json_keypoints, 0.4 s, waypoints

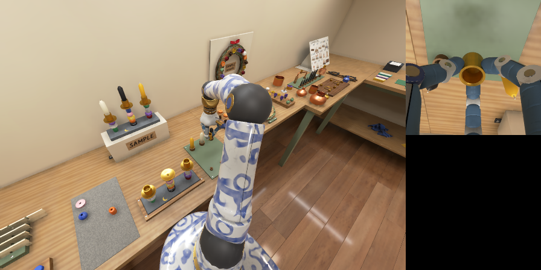R 458 -278 123, 1 -1 -100, 40 91 0, 21, tips 0 -20 145, 15 9 145, -16 9 146. Base. Camera 6 101 683, 58 -43 -69, -60 -80 0
{"arm": {"points": [456.8, -277.2, 243.1, 449.3, -296.7, 123.2, 465.9, -259.0, 123.1], "thumb": [0.0, -19.9, 145.2], "index": [15.4, 9.4, 145.3], "middle": [-15.7, 8.8, 145.8]}, "base": [0.0, 0.0, 0.000]}

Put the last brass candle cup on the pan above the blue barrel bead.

{"arm": {"points": [414.9, -144.8, 298.0, 416.1, -164.0, 177.9, 415.3, -125.2, 178.0], "thumb": [0.0, 8.8, 128.0], "index": [-18.3, -10.9, 117.5], "middle": [20.3, -10.3, 115.8]}, "base": [-0.1, 0.1, 0.000]}
